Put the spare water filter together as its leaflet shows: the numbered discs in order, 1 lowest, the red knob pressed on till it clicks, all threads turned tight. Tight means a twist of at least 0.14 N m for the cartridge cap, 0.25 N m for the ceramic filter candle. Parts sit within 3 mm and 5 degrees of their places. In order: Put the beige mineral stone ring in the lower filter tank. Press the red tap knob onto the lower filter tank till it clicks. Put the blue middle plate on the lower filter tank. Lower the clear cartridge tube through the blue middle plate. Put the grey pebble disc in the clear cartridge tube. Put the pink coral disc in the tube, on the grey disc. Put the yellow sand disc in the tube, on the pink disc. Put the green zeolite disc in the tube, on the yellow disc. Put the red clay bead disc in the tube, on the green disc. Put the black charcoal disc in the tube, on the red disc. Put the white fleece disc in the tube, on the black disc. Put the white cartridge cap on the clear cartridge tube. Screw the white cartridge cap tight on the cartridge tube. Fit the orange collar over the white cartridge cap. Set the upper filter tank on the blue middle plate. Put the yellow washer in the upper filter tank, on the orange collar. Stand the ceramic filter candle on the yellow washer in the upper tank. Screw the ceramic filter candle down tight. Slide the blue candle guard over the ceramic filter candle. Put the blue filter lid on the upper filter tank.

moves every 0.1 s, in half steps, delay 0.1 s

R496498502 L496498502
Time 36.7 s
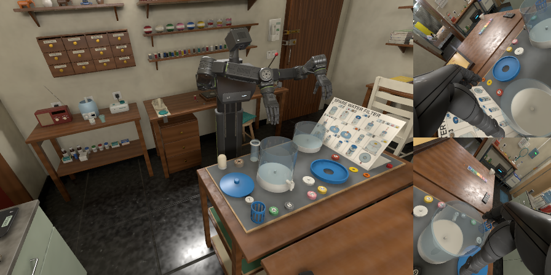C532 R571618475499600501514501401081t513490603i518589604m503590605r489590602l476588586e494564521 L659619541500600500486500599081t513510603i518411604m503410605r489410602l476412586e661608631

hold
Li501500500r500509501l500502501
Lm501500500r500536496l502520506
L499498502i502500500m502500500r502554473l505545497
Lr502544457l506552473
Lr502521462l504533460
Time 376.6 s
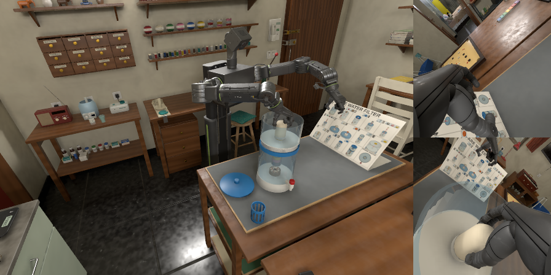C532 R578620457500600500599500516045t512506604i520562605m505564605r491534555l482533550e486581477 L663630506500600500461500592034t513493593i513429593m505463562r492466556l482467550e652588603

R500502497499566498500l501500498
R502502499499568498500t503533493i498483496m499483495r500500498l501500498
R500502497499570498500r500500498
R500502497500570500500r500500498l500500498e506456516
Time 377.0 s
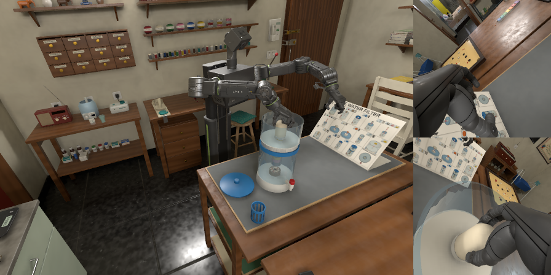C532 R578621456500600500598500480042t512507605i520562605m505563605r491534552l483533547e483576479 L663630506500600500461500592034t513493593i513429593m505463562r492466556l482467550e652588603

R500502497500570500500
R497500497499570498500t502534492r500500498l500500498
R497500497499570498500e521476509
R497500497499570498500
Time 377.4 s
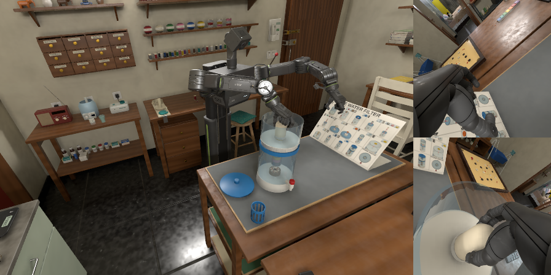C532 R578621456500600500584501445042t512507605i521561605m505563605r492533550l482533545e484569482 L663630506500600500461500592034t513493593i513429593m505463562r492466556l482467550e652588603

R497502497499570498500r500501498l500501499
R497500497500570500500
R497500497500572500500
R496500495500572500500e553472513
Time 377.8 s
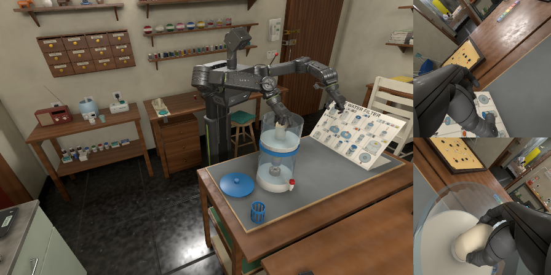C532 R578621455500600501557501418042t511507604i521561605m505563605r492534548l482534544e488566483 L663630506500600500461500592034t513493593i513429593m505463562r492466556l482467550e652588603

R495500497499572498500
R495502497500570500500t504534492r500501499l500501499e562468520
R496502498500570500500t504530494i498486496m500485495
R494502500498570501500t505532493i497485496m500484494
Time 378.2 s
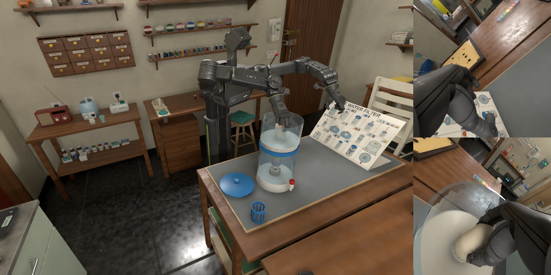C532 R577621455500600501522501402042t511507604i521561605m505563605r492535548l482534543e496561485 L663630506500600500461500592034t513493593i513429593m505463562r492466556l482467550e652588603

R494502500498570501500t505534492i497484495m500483494r500501499e572474528
R493502501500568500500t507534492i497485496e572468535
R494502502500550500500
R496500501t511534492
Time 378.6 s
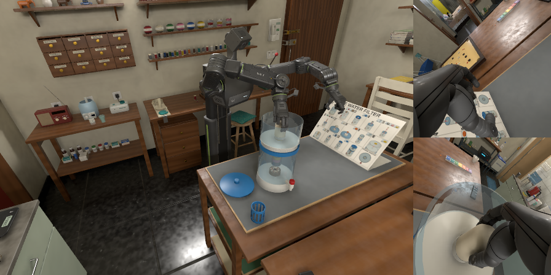C532 R577621454500600500485500401042t507507604i520560605m506563605r492536547l482535543e506557490 L663630506500600500461500592034t513493593i513429593m505463562r492466556l482467550e652588603

hold
hold
hold
hold
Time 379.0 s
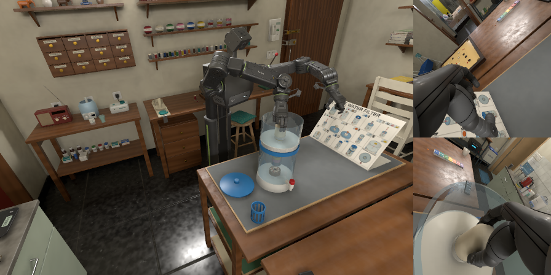C532 R577621454500600500477500403042t510507604i520561605m506563605r492536547l482535543e509555492 L663630506500600500461500592034t513493593i513429593m505463562r492466556l482467550e652588603

R497506503500504500500t509534493i498484496
R497510503500506500500
R498510501500512500500e521500506
R498510501501516502500t510533493e528496511
R498510501501518502500e530494514
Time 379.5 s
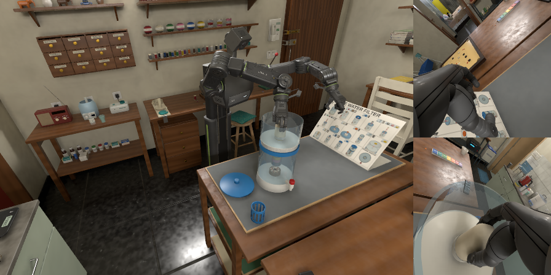C532 R577621455501600500474500403042t509507604i520561605m506563605r492536547l482535543e510555492 L663630506500600500461500592034t513493593i513429593m505463562r492466556l482467550e652588603

R498510501500520500500e530494514
Rt512533493e523498509
R498510501500510500500
Rt514533493i497485496m498483494
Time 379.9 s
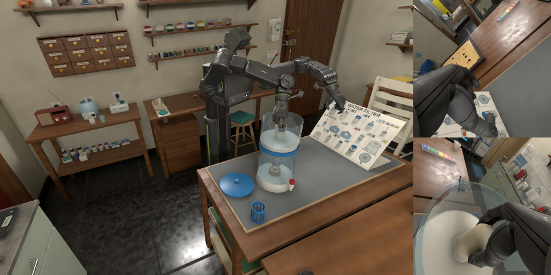C532 R577621455500600500466500406042t508507604i520561605m506563605r492536547l482535543e514553494 L663630506500600500461500592034t513493593i513429593m505463562r492466556l482467550e652588603

hold
hold
R498504501t515528495i498488497m499486496
R500500503t515523497i498490498m499488497
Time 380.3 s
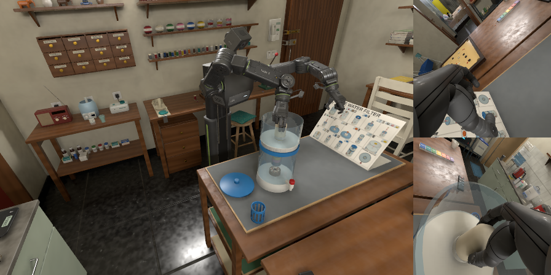C532 R577621455501600500465500406042t508507604i520561605m505563605r492536547l482535543e514553495 L663630506500600500461500592034t513493593i513429593m505463562r492466556l482467550e652588603

R500498503t513520498i498491498m499490497
Rt509518498i499492498m499491497
Rt505517499i499492499m500493498
Rt503515499i499493499
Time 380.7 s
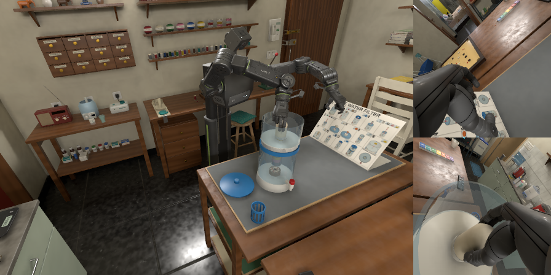C532 R577621455500600500465500407043t515506604i519562605m504562605r492536547l482535543e514553495 L663630506500600500461500592034t513493593i513429593m505463562r492466556l482467550e652588603

Rm500494499
Rt502514499
hold
R496500501t502513500i500493499
R494500502
R493500504t501512500m500494499
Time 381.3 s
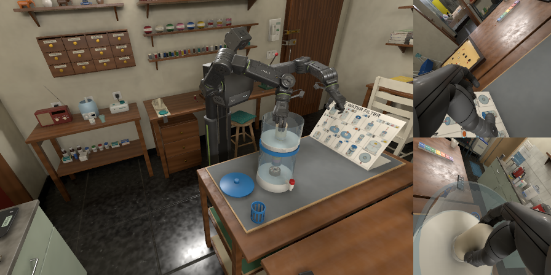C532 R577621455500600500464500407044t515506605i519562605m504563605r492536547l482535543e514553495 L663630506500600500461500592034t513493593i513429593m505463562r492466556l482467550e652588603

R494500502
hold
Rt499512499i499494499
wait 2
R494500502
Rt498512499m501494498
R493500501
hold
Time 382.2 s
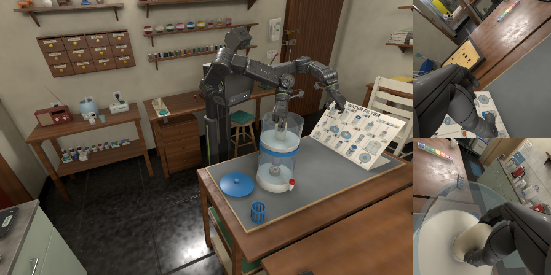C532 R577621455500600500464500407044t515506605i520562606m505563606r492536547l482535543e514552495 L663630506499600500461500592034t513493593i513429593m505463562r492466556l482467550e652588603

hold
R496500501t497513499m500495499
hold
Rt496513499
Rt497509500i499496499m500496499
Rt499503500i500499500m500499500
R496498501t500499500i500501500m500501500
Rt500499500i500501500
R496494501t500498500i500502500m500502500
R496478501t500498500i500503500m500503500
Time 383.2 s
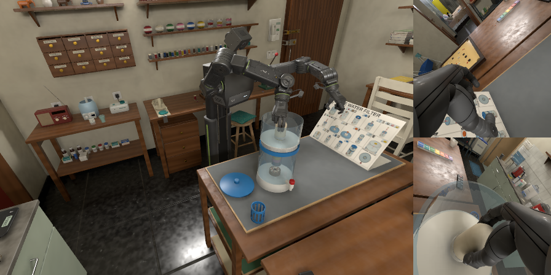C532 R576621455500600500464500407048t514504604i520564606m505564606r492536547l482535543e513552495 L663630506500600500461500592034t513493593i513429593m505463562r492466556l482467550e652588603

R497456500t499495500i500507500m500507500r500499501l500500501e503482519
R496432498500498500500t499491500i500515500m500514500r500498503l501498502e502470530
R495414491500496500500t499488499i500518500m500518500r500499505l501498504e496468530
R484410466500488500500t499492499r500499504l500499503e479480513
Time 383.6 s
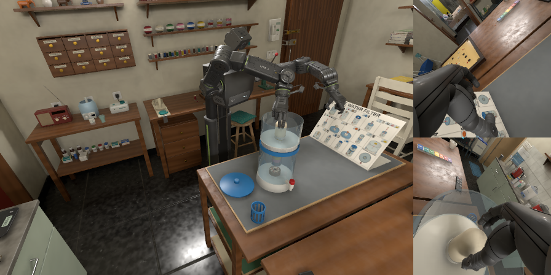C532 R576614455500600500464500407066t513496605i520575606m505575606r492534549l482534544e513550497 L663631506500600500461500592034t513493593i513429593m505463562r492466556l482467550e652588603

R471416435500480500500t499498499l500500502e465496493
R453436406500474500500t500503501r500500502l500500501e454510477
R439456386500472500500t500503501r500500502l500500501e446528462
R428486380500472500500l500500501
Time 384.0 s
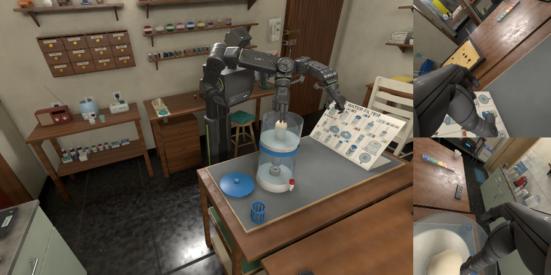C532 R572601444500600501475501403080t513493604i520585606m505585606r492534552l482533547e508547498 L663630506499600500461500592034t513493593i513429593m505463562r492466556l482467550e652588603

R423512382500472500500r500500502l500500501
R419540390497472500500r500500502l501500503
R420562400497472500500e433574444
R425584412497474500500e431594441
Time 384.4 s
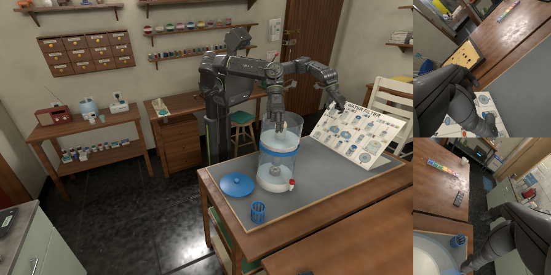C532 R560603426500600501490501401078t513494605i520585606m505585606r492534555l482533549e498554490 L663630506500600500461500592034t513493593i513429593m505463562r492466556l482467550e652588603

R430598421497476500500e434608441
R437612430497476500500e441612450
R444620438499478498500e452610459
R450626448500478500500e464600470
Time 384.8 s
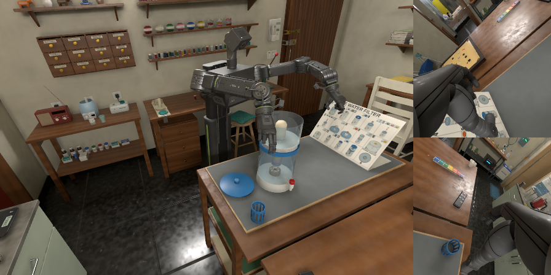C532 R550619413500600501504501400078t513494605i520585606m505585606r492534555l483533550e487569481 L663630505500600500461500592034t513493593i513429593m505463562r492466556l482467550e652588603

R458630454500480500500
R466636461500480500500
R473638465499480498500
R481642472499482498500
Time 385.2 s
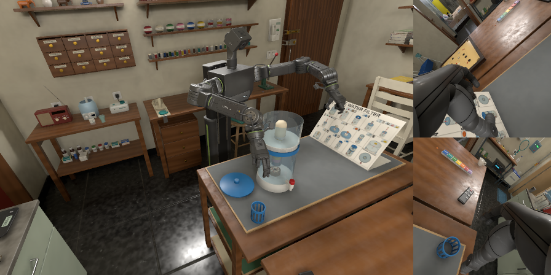C532 R543640405500600501516501401078t513494605i520585606m505585606r492534555l483533550e482584477 L663630505500600500461500592034t513493593i513429593m505463562r492466556l482467550e652588603

R486642475499482498500e525568486
R493640480499484498500e535568489
R498634483497486500500e542566490
R501614489498488501500
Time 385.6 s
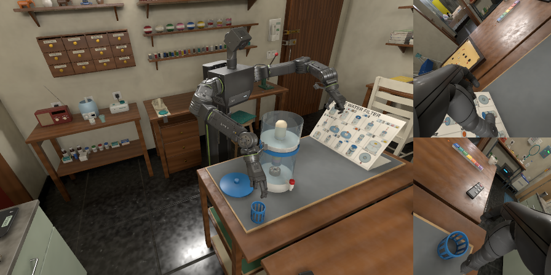C532 R541663400500600501525501403078t513494605i520585606m505585606r492534555l483533550e484595475 L663630505500600500461500592034t513493593i513429593m505463562r492466556l482467550e652588603

R503586495
R502552499499494498500
hold
R500508503
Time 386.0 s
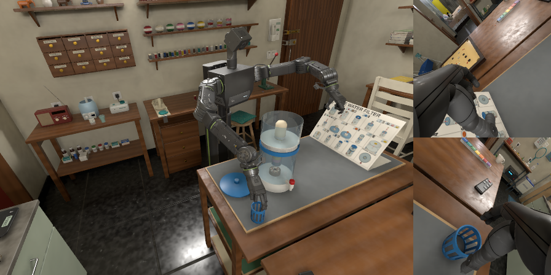C532 R542676398500600500530500405078t513494605i520585606m505585606r492534555l483533550e489603475 L663630505500600500461500592034t513493593i513429593m505463562r492466556l482467550e652588603

R501500504500500500500
hold
R500498503
hold
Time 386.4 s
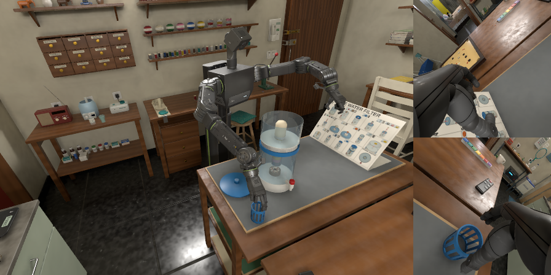C532 R542677398500600500530500405078t513494605i520585606m505585606r492534555l483533550e490604475 L663630505500600500461500592034t513493593i513429593m505463562r492466556l482467550e652588603

hold
R503510497t500502500i500498500m500498500
R506522492i500499500m500500499
R505534490t500506502i500497501m500497500r500500499l500500499
R505540493499500498500t500502500i500498500m500497500r499500500
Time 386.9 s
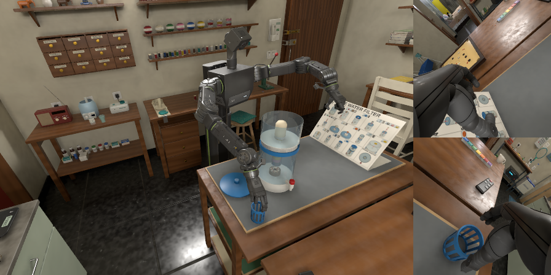C532 R542678398500600500530501405075t513496605i520583606m505584605r492534555l483533550e491606475 L663630506500600500461500592034t513493593i513429593m505463562r492466556l482467550e652588603

R502538499t500503500m500498500
R500530503t500498499i500501499m500499500r500500501
R498518504t499500500i500501500m500498500
R498508504t500505501i500498501m500496500r500500499l500500499
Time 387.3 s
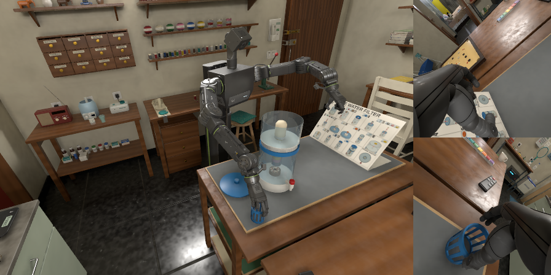C532 R543684396500600500530500405070t513499605i520581606m505582605r491534555l482533550e495610475 L663630505500600500461500592034t513493593i513429593m505463562r492466556l482467550e652588603

Rt500499500i500499500m500500499r500500499l500500501
Rt500498499m500501500r499500500l500500501
Rm500502500r500500501
hold
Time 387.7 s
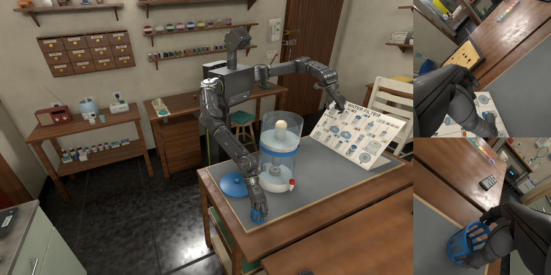C532 R543686396500600500530500405069t513499605i520580606m505580605r491534555l482533550e495611475 L663630505500600500461500592034t513493593i513429593m505463562r492466556l482467550e652588603

hold
hold
R498496504
hold
R500496506
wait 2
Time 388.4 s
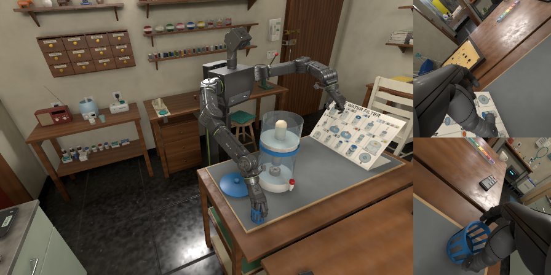C532 R543686397500600500530500405071t513497604i520581606m505581605r492534556l482533550e495611475 L663630505500600500461500592034t513493593i513429593m505463562r492466556l482467550e652588603

R500496503
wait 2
R498500504t500506500i500496500m500495500
hold
Rt500506500i500496500m500495500
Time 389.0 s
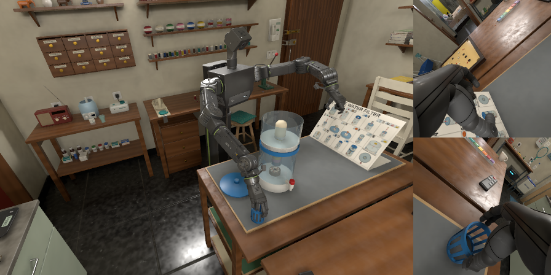C532 R543686397500600500530500405066t513500604i520579606m505579605r492534556l482533550e495611475 L663630505500600500461500592034t513493593i513429593m505463562r492466556l482467550e652588603

Rt500506500i500496500m500495500
Rt500506500i500496500m500495500
Rt500506500i500496500m500495500
Rt499500500i500496500m500501500
Rt500502500i500501500m500499500
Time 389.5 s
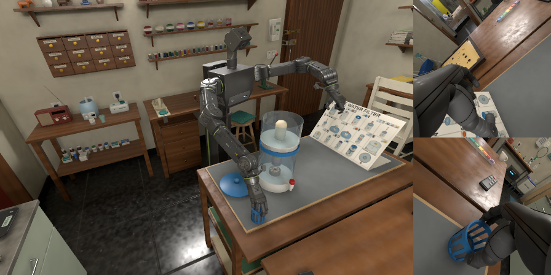C532 R543686397500600500530500405056t513505604i520574605m505574605r492534556l482533550e495611475 L663630505500600500461500592034t513493593i513429593m505463562r492466556l482467550e652588603

Rt500508500i500498500m500497500r500500499l500500499
Rt501515499i499496500m500493499r500500497l500500498
Rt501517499i499492500m500491499l501500498
R500494503l501500498
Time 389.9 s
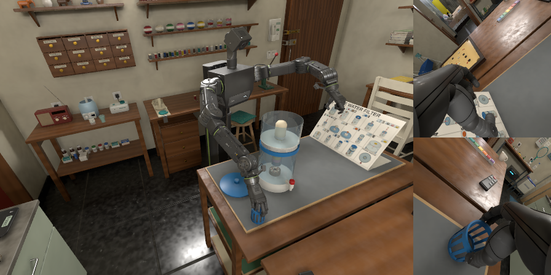C532 R543686397500600500530500405055t513507604i520574605m505574605r492534554l482533549e495611475 L663630505500600500461500592034t513493593i513429593m505463562r492466556l482467550e652588603

R500476503500498500500t501516499i499492500m500490499r500500498l501500498
R501452504500494500500r500500498
R508416506500486500500r500500498l500500498
R513388510500478500500e472440498
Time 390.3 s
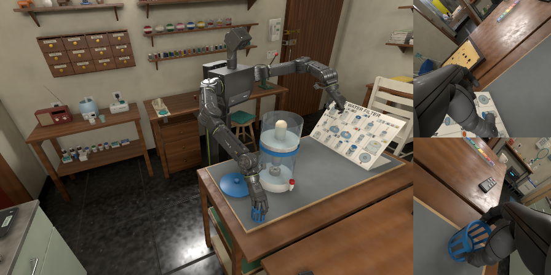C532 R543682396500600500532500405054t513507604i520573606m505574605r492534552l483533547e494610475 L663630505500600500461500592034t513493593i513429593m505463562r492466556l482467550e652588603

R520364514500472500500r500500498l500500498
R521356519500470500500
R521352524500468500500
R518350527500468500500t500516499r500501498l500501498
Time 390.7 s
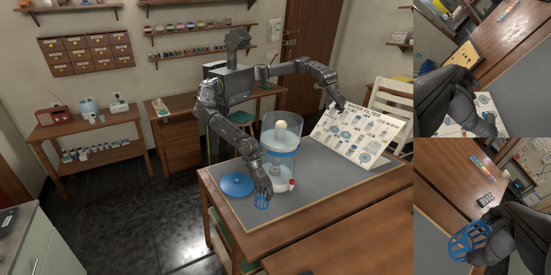C532 R546661398500600500545500411054t513507604i520573606m505574605r492533550l482533545e488600475 L663630505500600500461500592034t513493593i513429593m505463562r492466556l482467550e652588603

R516350531500468500500
R513350534500468500500e484444509
R511350538500470500500
R511352543500470500500
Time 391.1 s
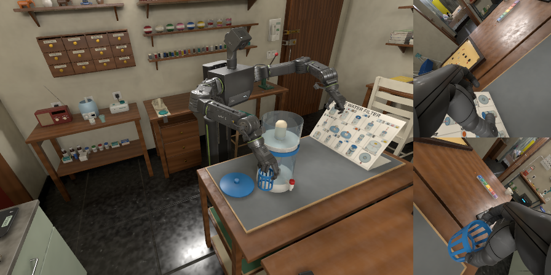C532 R549638403500600500560500420054t513507605i520573606m505574605r492534548l482534543e483591476 L663630505500600500461500592034t513493593i513429593m505463562r492466556l482467550e652588603

R509354550503470500500r500501499l500501500
R510358555503470500500
R511360562501472502500
R515364569500472500500e500452513
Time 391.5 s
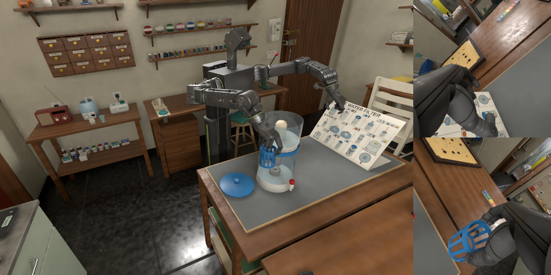C532 R551615410500600500572500431054t513507605i520573606m505574605r492535547l482535543e480583478 L663630505500600500461500592034t513493593i513429593m505463562r492466556l482467550e652588603

R521372580500472500500e502450514
R527382590500472500500e505450515
R539398601500474500500e507456515
R551414612500474500500e512460514
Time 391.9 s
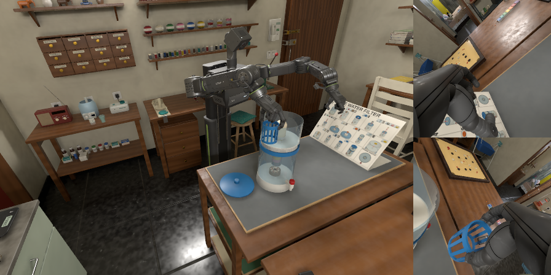C532 R554595422500600499582500443054t513507605i520573606m505574605r492535547l482535543e479575480 L663630505500600500461500592034t513493593i513429593m505463562r492466556l482467550e652588603

R565440618503474500500e515468511
R573464622503474500500e521476506
R582492620503476500500e525486502
R584512610500476500500e531490500
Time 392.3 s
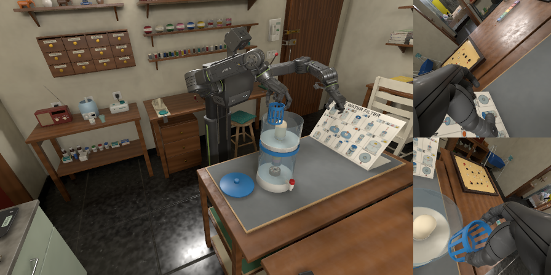C532 R564586440500600500589500455054t513507605i520573606m505574605r492535547l482535543e481570482 L663630506500600500461500592034t513493593i513429593m505463562r492466556l482467550e652588603

R574524589500480500500
R557526567502484499500
R535518541
R517510523
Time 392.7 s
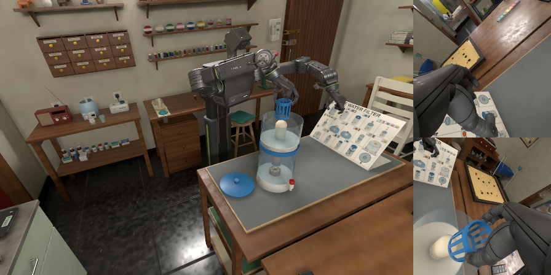C532 R576589454500600500594500465054t513507605i520573606m505574605r492535547l482535543e485568482 L663631506500600500461500592034t513493593i513429593m505463562r492466556l482467550e652588603

hold
hold
hold
hold
hold
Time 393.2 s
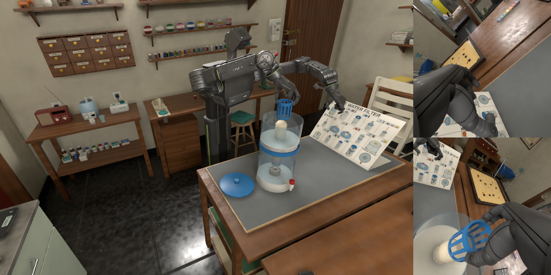C532 R577590456500600501594500466054t513507605i520573606m505574605r492535547l482535543e486569482 L663630506500600500461500592034t513493593i513429593m505463562r492466556l482467550e652588603

hold
R497500500
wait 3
R497514508
R497530515498500501500
R497538515
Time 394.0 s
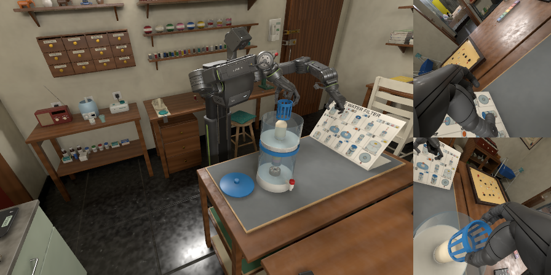C532 R577591456500600500594500466054t513507605i520573606m505574605r492535547l482535543e485569482 L663630506500600500461500592034t513493593i513429593m505463562r492466556l482467550e652588603

R496540511
R497538505
R498542504
R500554503e495518494
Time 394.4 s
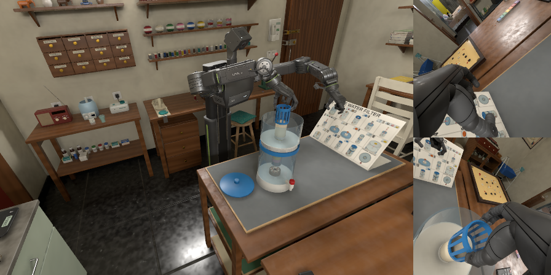C532 R577598457500600500594500466054t513507605i520573606m505574605r492535547l482535543e484571481 L663630506500600500461500592034t513493593i513429593m505463562r492466556l482467550e652588603

R498570501t499517499i500493500r499501500e492522494
R497582503e491526492
R497586503
R497574503
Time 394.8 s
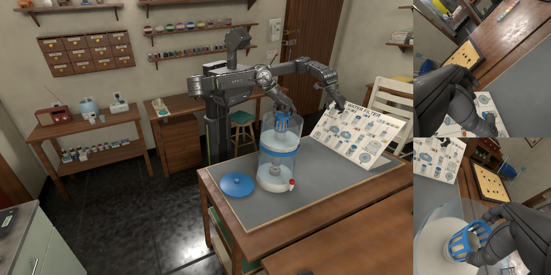C532 R577609457499600500594501466054t512507605i520573606m505574605r491536547l482535543e482575480 L663630506500600500461500592034t513493593i513429593m505463562r492466556l482467550e652588603

R500558503
R500534503
Rt501516498
hold
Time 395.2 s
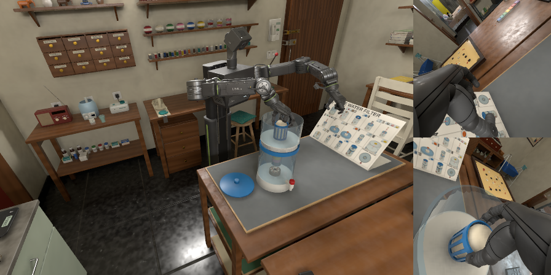C532 R577618457499600500594501466054t512507605i520573606m505574605r491536547l482535543e481578479 L663630505500600500461500592034t513493593i513429593m505463562r492466556l482467550e652588603

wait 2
Rt501512499i499495500m500493499
R498496501t500504500i500498500m500498500
Rt500499500i500501500m500501500
R498492501t500499500i500502500m500501500
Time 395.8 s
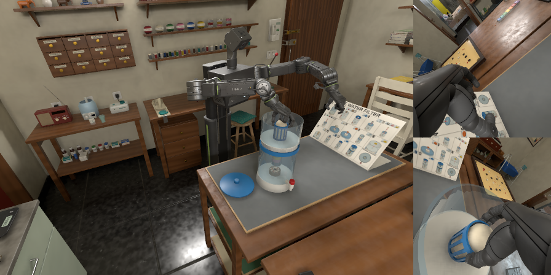C532 R577619457499600500594501466056t512506604i520573606m505574605r491536547l482535543e481579479 L663630506500600500461500592034t513493593i513429593m505463562r492466556l482467550e652588603

R497476503t500499500i500502500m500502500
R497454503t500498500i500503500m500502500
R494434500500502500500t500493500i500505500m500506500r500499501l500500501
R488422492500504500500t500491500i500508500m500507500r500499504l500500502
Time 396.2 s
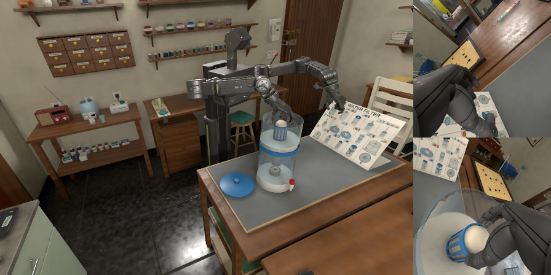C532 R577614457499600500594501466060t512504604i520576606m505577605r491536547l482535543e481578479 L663630505500600500461500592034t513493593i513429593m505463562r492466556l482467550e652588603

R464420470500510500500t501493500i500506500r500499503l501498504e486476512
R439426450500516500500r500499505l500499502e472480513
R410444429500520500500r500499504l501498504e455494512
R394466419500522500500r500499504e447508511
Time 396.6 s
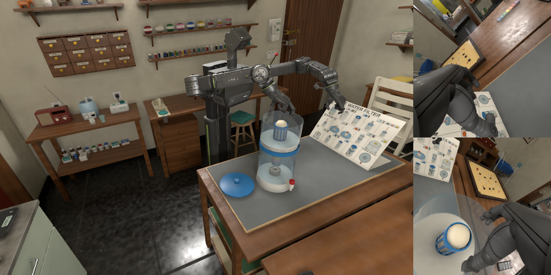C532 R571602452500600500592500460075t513495604i520583606m505583605r491534552l482534546e479574481 L663631506499600500461500592034t513493593i513429593m505463562r492466556l482467550e652588603

R387498420500522500500r500500502e435526511
R385532427500522500500r500500501l500500501e433536510
R392566445498522501500r500500501l500500501
R404594461498522501500
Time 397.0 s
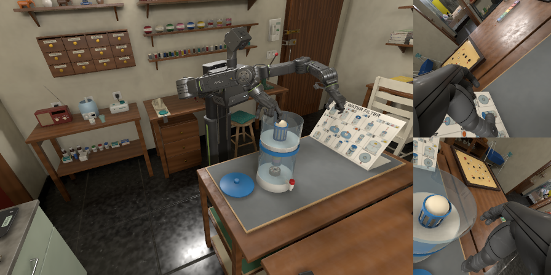C532 R553603439500600500586500450075t513495604i520583606m505583605r491534555l482533549e469577482 L663630505500600500461500592034t513493593i513429593m505463562r492466556l482467550e652588603

R419614482498520501500
R431628499500520500500
R441634511500518500500
R447638521500518500500
